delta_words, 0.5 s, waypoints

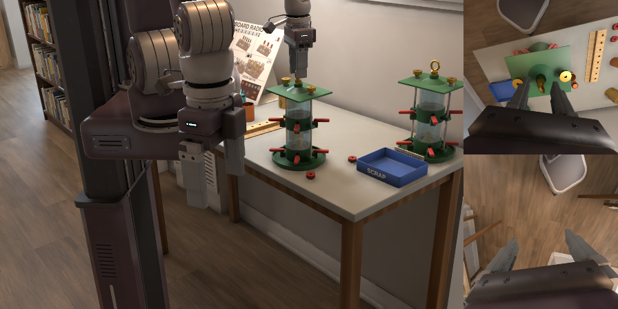R -42 355 678, 0 100 0, 50 0 87, 94. L 159 414 1419, 0 100 0, -23 0 97, 42. Base. Camera 686, -2 42 91, 100 6 0

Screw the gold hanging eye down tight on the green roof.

R right 0 tipaway 0 L right 0 tipaway 0 close 40 B500500500
